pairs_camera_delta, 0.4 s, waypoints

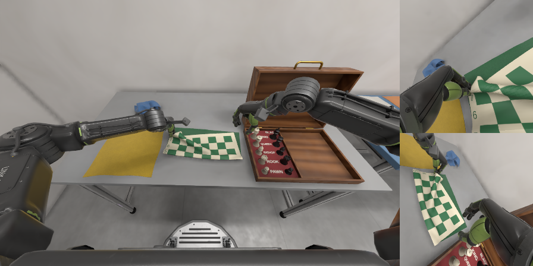R 166 -22 517, -1 65 76, -56 -63 54, 37, tips 15 20 124, 24 73 125, 6 73 125, -10 40 66, -21 39 60. L -141 7 663, -1 65 76, 5 76 -65, 0, tips 13 -45 125, 25 -50 126, 6 -52 128, -10 -43 56, -22 -42 51. Base. Head 0 49. Camera 530, 0 -66 -75

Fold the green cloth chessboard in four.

R: position x=+0 y=+0 z=+0 grip=+1 thumb thumb_x=+0 thumb_y=+0 thumb_z=+0 ring ring_x=+0 ring_y=+0 ring_z=-1 little little_x=+0 little_y=+0 little_z=+0 | L: position x=-5 y=-4 z=+0 rotation rx=+1.2 ry=+1.2 rz=+1.4 grip=+1 thumb thumb_x=+6 thumb_y=-32 thumb_z=-14 index index_x=-6 index_y=+17 index_z=-8 middle middle_x=-3 middle_y=+19 middle_z=-11 ring ring_x=+0 ring_y=+0 ring_z=+0 little little_x=+0 little_y=+0 little_z=+0 | base forward=+0 left=+0 turn_left=+0.0
